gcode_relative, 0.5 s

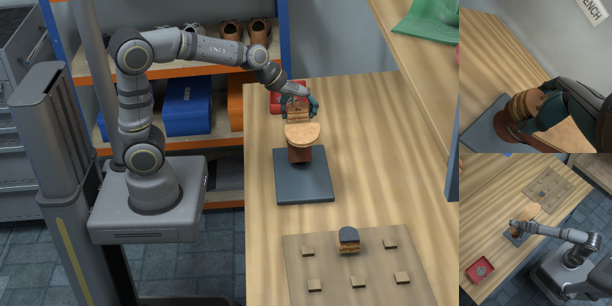R 447 170 160, 1 0 -100, 100 6 1, 57, tips 13 3 105, 18 73 105, 4 73 105. Base. Camera 444 -1151 1002, -12 80 -58, 99 7 -10

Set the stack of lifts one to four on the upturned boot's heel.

G91 G1 X0.4 Y-0.5 Z47.9 A0.0 B0.0 C0.0 S68.0
M100 (thumb) -0.1 -4.8 -0.1
M100 (index) 0.0 5.3 0.0
M100 (middle) 0.0 6.3 0.0
